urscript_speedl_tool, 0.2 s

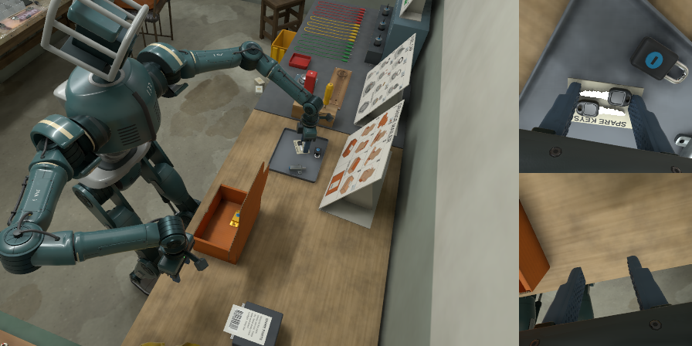R -172 965 446, -1 100 1, -34 1 -94, 48. L 243 1082 1066, -1 100 1, 6 1 -100, 54. Base. Camera 1100, 4 77 64, 100 -5 0

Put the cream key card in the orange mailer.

speedl(in_tool([0.000, 0.000, 0.000, 0.00, 0.00, 0.00]), a=5) # right
rq_move(144) # right
speedl(in_tool([0.002, 0.000, 0.000, 0.00, 0.01, 0.00]), a=5) # left
rq_move(146) # left
set_base([0.000, 0.000, 0.00])
